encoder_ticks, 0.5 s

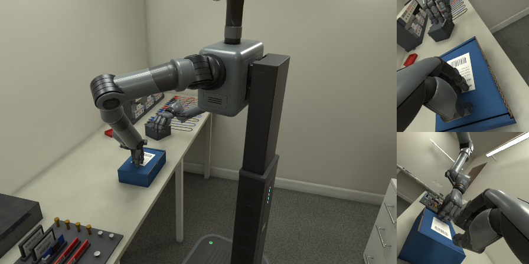R joints 17 31 -35 57 -51 78 61, 461 -87 146, -5 71 -70, -5 70 71, 18, tips 16 29 124, 25 64 125, 6 64 125, -14 64 121. L joints 65 66 -118 110 33 -6 35, 418 154 95, -9 3 -100, -42 91 6, 24, tips 17 -29 123, 25 -66 125, 6 -72 128, -14 -66 121. Torso joints 821. Base. Camera -386 1095 865, 41 -79 -45, -88 -47 2
2238,2400,1651,2695,1469,2936,2739,18,16,29,124,25,64,125,6,64,125,-14,64,121,2783,2796,701,3304,2420,1985,2441,24,17,-29,123,25,-66,125,6,-72,128,-14,-66,121,821,0,0,2048

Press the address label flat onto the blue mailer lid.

2238,2400,1650,2694,1469,2936,2738,18,16,29,124,25,64,125,6,64,124,-14,64,121,2801,2724,726,3293,2445,1934,2472,20,17,-29,123,25,-66,124,6,-65,125,-14,-66,121,821,0,0,2048
